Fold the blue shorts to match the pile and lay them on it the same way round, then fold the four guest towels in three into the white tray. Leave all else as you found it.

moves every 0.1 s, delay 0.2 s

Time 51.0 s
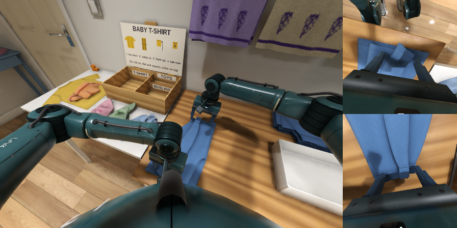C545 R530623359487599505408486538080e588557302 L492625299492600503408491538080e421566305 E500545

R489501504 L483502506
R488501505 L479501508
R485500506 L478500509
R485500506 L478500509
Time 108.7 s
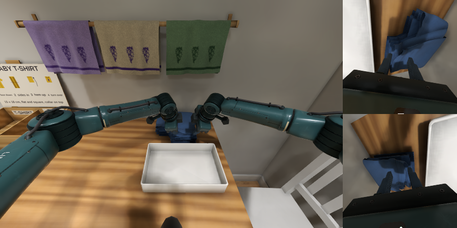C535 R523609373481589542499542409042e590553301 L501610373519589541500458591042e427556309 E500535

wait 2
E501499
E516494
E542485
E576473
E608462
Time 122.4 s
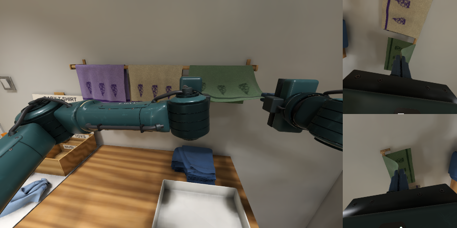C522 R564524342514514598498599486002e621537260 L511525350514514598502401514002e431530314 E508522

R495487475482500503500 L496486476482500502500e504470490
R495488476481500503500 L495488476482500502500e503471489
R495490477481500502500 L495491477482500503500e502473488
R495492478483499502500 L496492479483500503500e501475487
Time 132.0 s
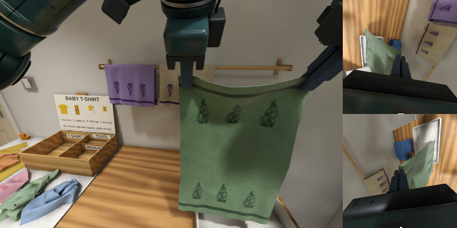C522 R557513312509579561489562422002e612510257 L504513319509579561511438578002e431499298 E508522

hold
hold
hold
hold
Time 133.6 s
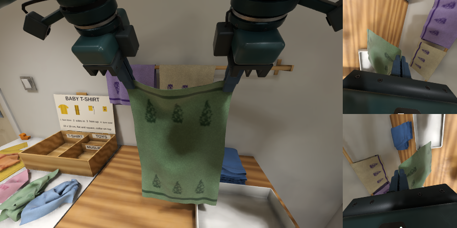C522 R523516322509579561490562422002e586496270 L470517329509579561511438578002e396508288 E508522

R477520505502500500500e484499509 L477521505501500500500
R480521505e486500507 L480521505
R485520504501500500500 L485520504501500500500
R490519503 L490518504
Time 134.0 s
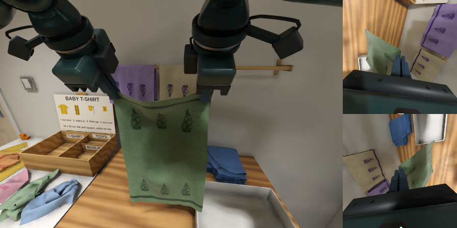C522 R512524324509577563489563423002e579496274 L459524331509577563510437577002e387516285 E508522

R495516503501499500500 L495516503e492507495
R498513503 L498513502
R500511503 L499511502
R500511503 L500511503
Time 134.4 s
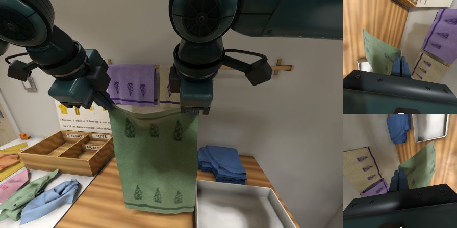C522 R509531326509577564490564424002e577497277 L456532333509577563510436576002e383520283 E508522

R500511504 L500511505
R500512506 L501512506
R501513511501500500500 L502513511501500500500
R502516517e501512511 L502515517502500500500
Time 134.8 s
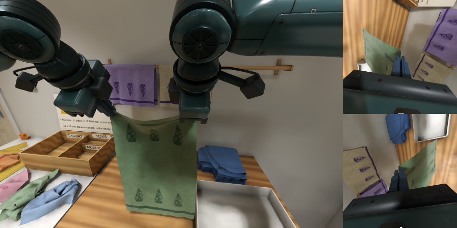C522 R509536327509576564490564424002e577499278 L455536335509577563510436576002e382522284 E508522

R503516522502500500500 L503516522503500500500
R504517525503500500500 L504517525
R504518525 L504518525502500499500
R504519523502500500500 L503518523502500499500
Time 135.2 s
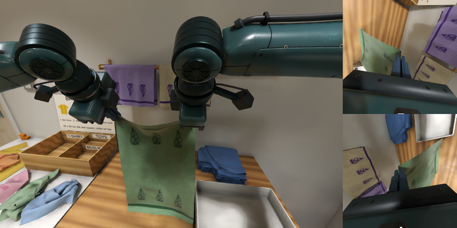C522 R509543335509575565490566426002e578504283 L456543342509575566510434574002e383525286 E508522

R503518522502500500500 L503518521502501500500
R503518521 L503518520502501500500
R503519520502500499500 L503519520502500500500
R503520520 L503519520
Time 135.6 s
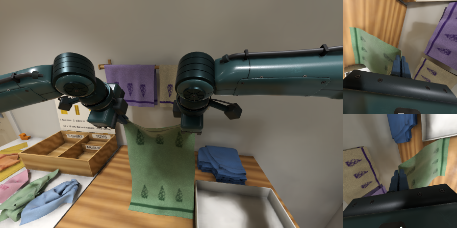C522 R511550345509573568490568427002e578510286 L458551352509573567510432573002e384529290 E508522

R502520519502500500500 L503520519501500500500
R502521519 L503520519502500499500
R502521518e497510506 L503521518
R502521517501500500500 L502521517
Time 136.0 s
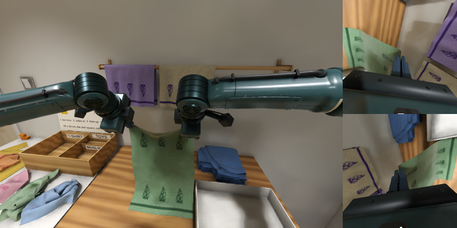C522 R512559353509572569490570429002e577515290 L459559360509572569510431571002e386533293 E508522

R503521517 L502521517
R503520515501500500500 L502520515501500500500
R502513509 L502513509
R500505503
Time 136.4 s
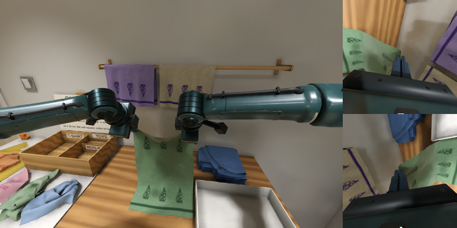C522 R513568360510571570490570430002e576519292 L460568368510571570509430571002e388536296 E508522

hold
hold
hold
hold
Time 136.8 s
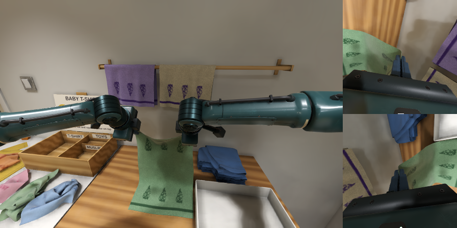C522 R513570362510571570490571430002e575520293 L460570369510571570509429570002e388537296 E508522

hold
hold
E500503
E498520
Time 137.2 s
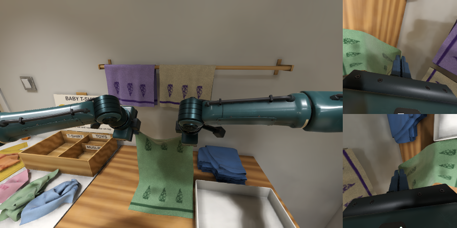C522 R513570362510571570490571430002e575520293 L460570369510571570509429570002e388537296 E508522

E494549
E490575
E489585
E491571
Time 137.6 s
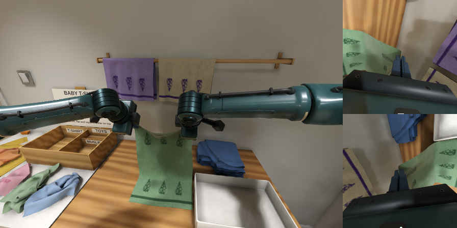C529 R511567362509571570491571430002e575518294 L458567369509571570509429570002e387534295 E507528

hold
hold
hold
hold
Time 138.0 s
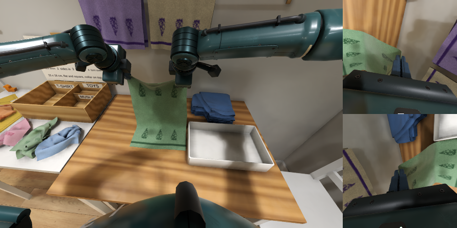C545 R506561365506571570494571430002e572512299 L453561369506571570506429570002e385528292 E505544

hold
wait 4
R500506491498500500500 L500506492498500500500
R501512482495500500500 L500513483495500501500
R501515476494500500500 L500516476494500501500
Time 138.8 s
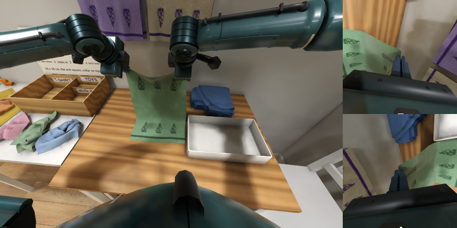C545 R506561365506571570494571429002e572512299 L453561369506571570506429571002e384528292 E505545

R500515475494500501500 L500515474494500500500
R499515471493500501500e503500499 L500515471493500500500
R499514468492500501500e504498498 L499514469492500501500
R499513466492500500500 L499513466491500501500
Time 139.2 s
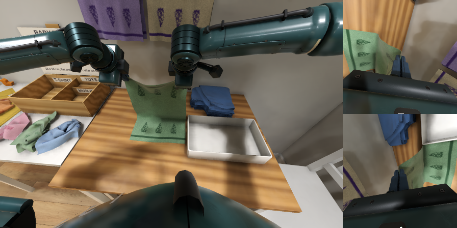C545 R506568354505577564494564424002e575513299 L453567359506576564506435576002e382530290 E505545

R499513465492500501500 L498513464491500501500
R498514464491500501500 L498514464492500501500e494499492
R498515464491500500500 L498516464492500501500
R498518465492500500500 L498518465492500501500
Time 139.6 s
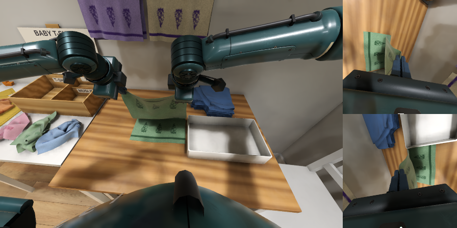C545 R506573340504583555493555417002e576513298 L452573344505583555507445583002e379530287 E505545

R498520466492500501500 L498521466491500501500
R498524466491500501500e498506503 L498524467491500500500
R498526467491500501500 L498526467491500500500
R497528469492500501500 L498527469492500501500
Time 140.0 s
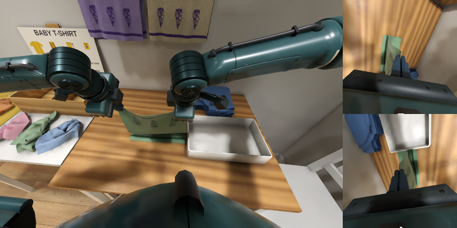C545 R505581325503589545493545411002e576515299 L452581330504589545508455589002e377532284 E505545

R498529472492500500500 L498528472492500501500
R498529475493500500500 L499529475493500501500
R498530477494500501500 L498531477494500500500
R498532479495500501500 L499531479495500500500e500509500
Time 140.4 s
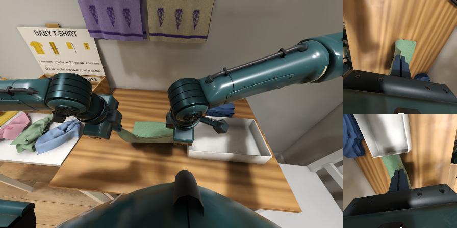C545 R504593313503594534492535406002e574521302 L451593317503594534508465594002e376536283 E505545

R498533481495500501500 L499533481495500500500
R499532484495500500500 L499531484495500500500
R499531486495500500500 L499530486495500500500
R499529489 L499528489
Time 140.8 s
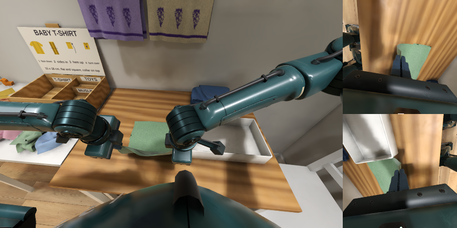C545 R504606304502596527492528404002e571530304 L450606309502596528508472596002e375541283 E505545

R499527492498500501500e495514503 L499527492498500500500
R499525494498500501500e495512502 L499525493498500500500
R499523494e496514502 L500524494498500500500
R500523495498500500500 L500523495498500500500
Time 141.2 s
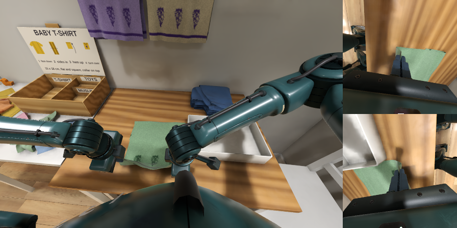C545 R503619300502597523492523403002e569538306 L450619305502597524508476597002e376546284 E505545

R500519497 L500519498498500500500
R500513499 L500512499
L500505499
hold
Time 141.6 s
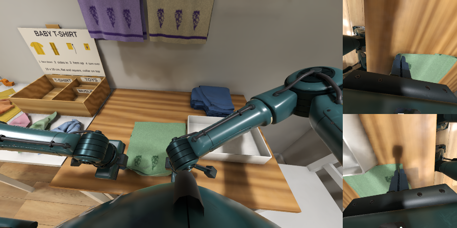C545 R503628298502598521492521403002e568543306 L450628303502598521508479597002e378550285 E505545

L500500500
hold
R500500499499500500514 L500500500500500500514
R500500497 L500500498
R500500496500500500529 L499499496500500500528
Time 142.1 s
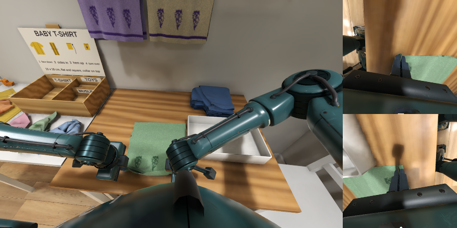C545 R503628298502598521492521403002e568543306 L450628303502598521508479597002e378550285 E505545

R499499495 L499499495
R499497496500500500515 L500498496500500500514
R500492497499500500500 L500492496499500500500
R500485497498500500504 L500485497498500501504
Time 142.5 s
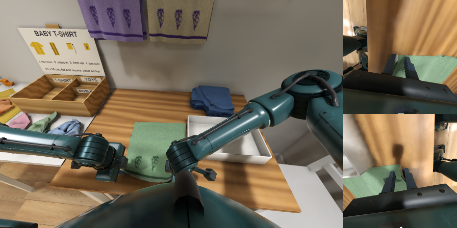C545 R503628297502598521492521403035e567544306 L450628301502598521508479597035e377550284 E505545

R500476497498500500500 L499477498498500501500
R500472498498500500500 L500473499497500500500
R500480500 L500480500498500500500
R500493500499500500500
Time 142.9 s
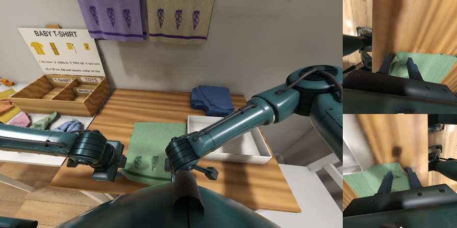C545 R503620295502598518492519402040e569538305 L449620300501598518508481598040e376546283 E505545

hold
hold
hold
hold
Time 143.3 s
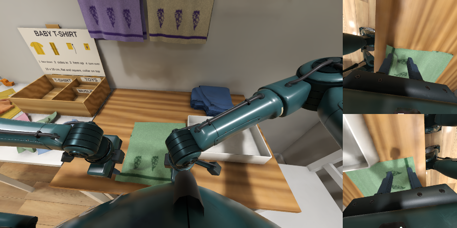C545 R503617295502598517492517402040e570537305 L450617300501599517508483598040e376545283 E505545

hold
R502493514499500500500 L500493514499500500500
R504486529497500501500 L501486528497500500500
R505484537496500501500 L502484536497500500500
R505486537496500500500 L502486536496500501500
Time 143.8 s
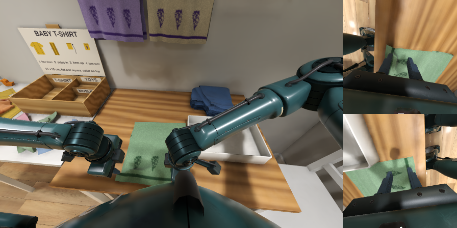C545 R503615299502599516492516402040e573536305 L450615304501599516508484598040e376544284 E505545

R503489535496500500500e507492497 L502489535496500501500e509490514
R504491535497500500500 L502491536497500500500
R504494534497500500500 L502494534497500500500
R503496533497500500500 L502496534497500500500
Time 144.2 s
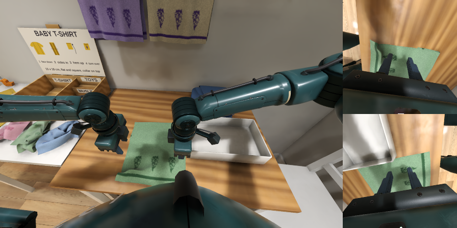C545 R505609314501599510492510401040e576532303 L451609319501599510508490599040e380539290 E505545

R503499534497500501500 L503499534497500501500
R503501533498500501500 L503501534498500501500
R503503533498500500500 L503503533499500500500
R503504532 L502504532499500500500
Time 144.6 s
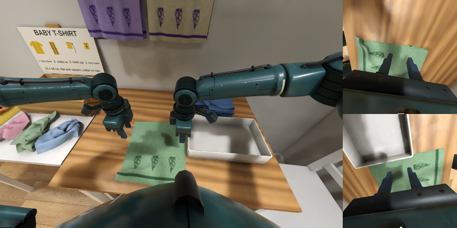C545 R506607328500600506492506401040e575534304 L452607333500600506508494600040e387539296 E505545

R503506532498500500500e487507504 L502506533498500500500e518501516
R503508532e486507504 L503507533e519502515
R503510531499500500500e485509504 L503509532499500500500e519504515
R502511531499500500500e483513503 L503512531499500500500e522507514
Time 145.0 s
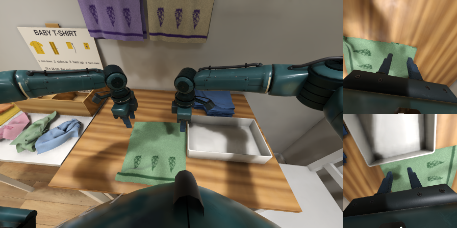C545 R508610342500600503492503400040e570538305 L453610347500600503508497600040e394540302 E505545

R502513531498500501500 L503514531498500500500
R502515528 L502515528
R502510517 L501509518
R501503506
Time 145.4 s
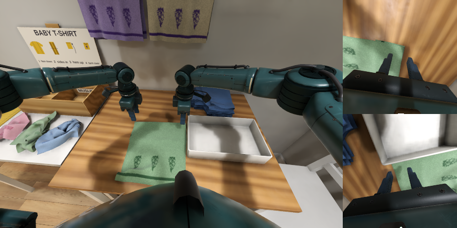C545 R509614355500600500492500400040e562544307 L454614360500600500508500600040e403544308 E505545

hold
L500499500500500501500
hold
L500500500
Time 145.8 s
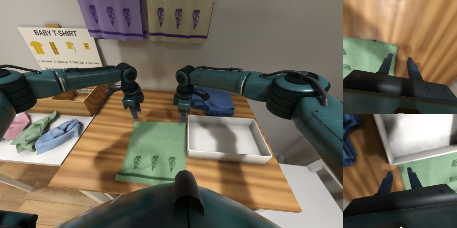C545 R509616358500600500492500400040e561545307 L454616363500600500508500600040e404544308 E505545

R499500497 L500500496
R498501480 L499501478
R497501461500500500503e523489497 L499501459500500500503
R497501452 L499501449
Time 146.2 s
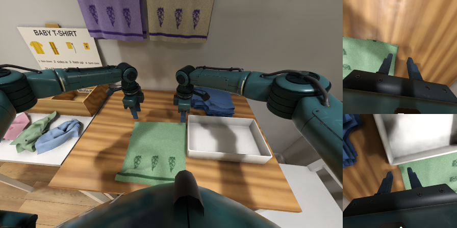C545 R509616357500600500492500400040e563544306 L454616361500600500508500600040e402544307 E505545

R496502453 L499502451
R497505458 L498505456
R498505464 L499505462e484500488
R498505470 L499506468500500499500e488500490
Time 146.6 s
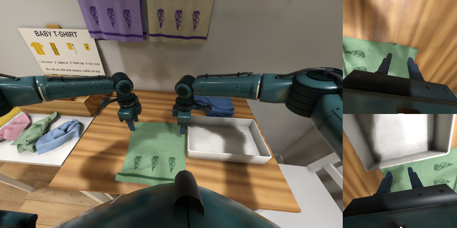C545 R507618338500600501492501400043e572542305 L454618342500600500508500600043e392544300 E505545

R498506477 L500506475e492500493
R498507482 L499507480
R499508485 L500508485
R500509488e500501500 L500510487
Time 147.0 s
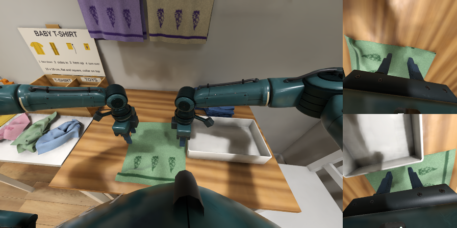C545 R507620326500600501492500400043e575542304 L453620329500600501508499600043e388544297 E505545

R500511490 L500511489
R500512491 L500513490
R500513492 L500515492
R500514495 L500516494
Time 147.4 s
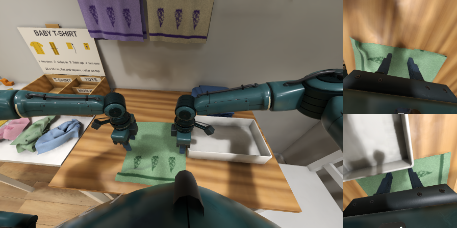C545 R507624321500600500492500400043e575543304 L453624324500600500508500600043e387546296 E505545

R500513497 L500516496
R500509498 L500510498
hold
hold
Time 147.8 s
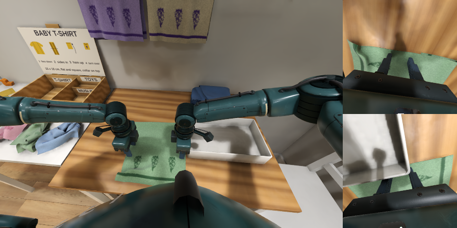C545 R507629319500600500492500400043e575546304 L453630322500600500508500600043e387548296 E505545

hold
R500502500 L500503500
R500502500500500500492 L500503500500500500493
hold
hold
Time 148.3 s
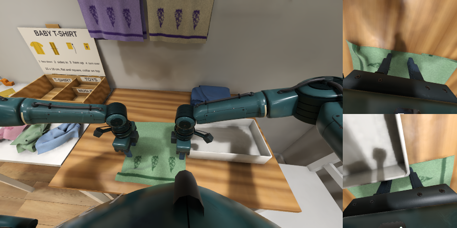C545 R507629319500600500492500400038e574546304 L453630322500600500508500600040e387548296 E505545

hold
R500502500499500499496 L500502501500500500494
hold
hold
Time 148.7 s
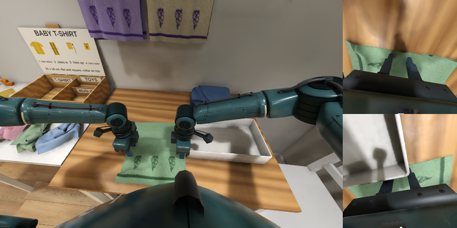C545 R506629319500600500492500400032e574546304 L453630322500600500508500600031e387548296 E505545

hold
R500502500500500500493 L500503500500500500495
hold
hold
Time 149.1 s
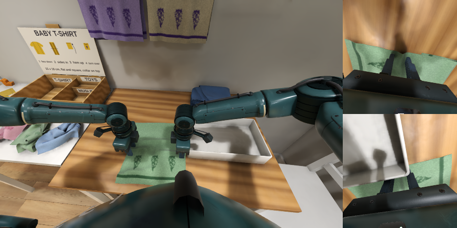C545 R506629319500600500492500400025e574546304 L453630322500600500508500600026e387548296 E505545

hold
R501502500500500500495 L499503500500500500494
hold
hold
hold
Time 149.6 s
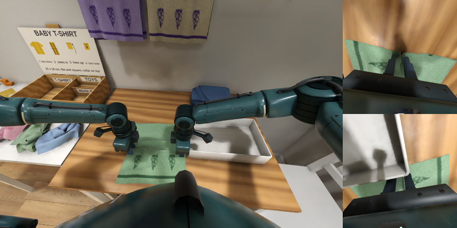C545 R506629319500600500492500400020e574546304 L453630322500600501508499600020e387548296 E505545

R501502501499500500494 L499503500499500500494
hold
L500503500500500500500
hold
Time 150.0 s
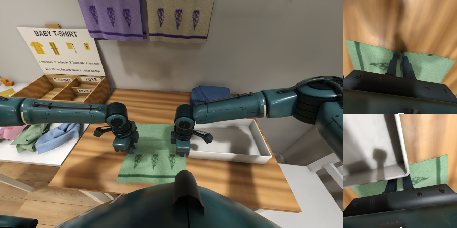C545 R506629320500600500492500400014e574546304 L453630322500600500508500600014e387548296 E505545

hold
R500502500500500500493 L499503500500500500493
R500502500500500500493 L499503500500500500493
hold
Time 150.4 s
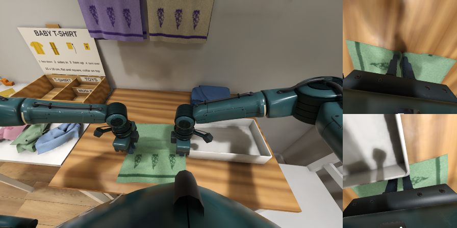C545 R507629320500600500492500400010e574546304 L453630322500600500508500600010e387548296 E505545

hold
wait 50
R500491501 L499491501
R500479501 L499479503
R499470502500500500495 L500469505500500500495
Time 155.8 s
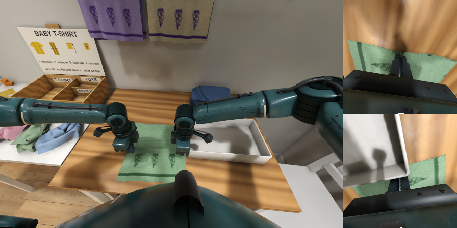C545 R506629319500600500492500400005e574546304 L453630322500600500508500600006e387548296 E505545

R499469501 L499467505
R500467502e503479499 L499466505e497482499
R500466502501500500500e504477498 L500466504
R500463504504500500500e504475497 L500463505503500500500
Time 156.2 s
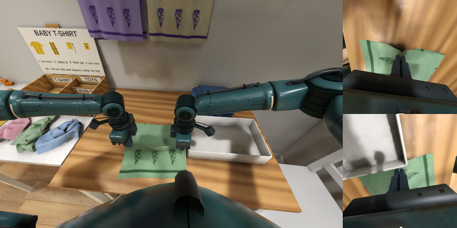C545 R506617320500600500492500400003e576538304 L453617324500600500508500600002e385542295 E505545

R500461505506500499500 L500460507507500500500
R500457506507500499500 L500457507508500500500
R500455507508500499500 L501455507508500499500
R501454507508500499500 L501454506508500499500
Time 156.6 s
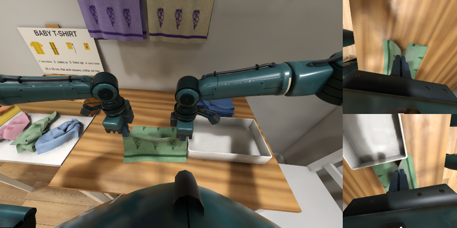C545 R506601321500600506492506401003e578528302 L453601326500600507508493599002e384535293 E505545

R501453507508500499500 L500454507509500499500
R501454506509500499500e502472491 L500455506509500500500e498481494
R501457505509500499500e501473490 L501457505508500500500e499481495
R501457504508500499500e501474489 L502457503508500499500e500483495
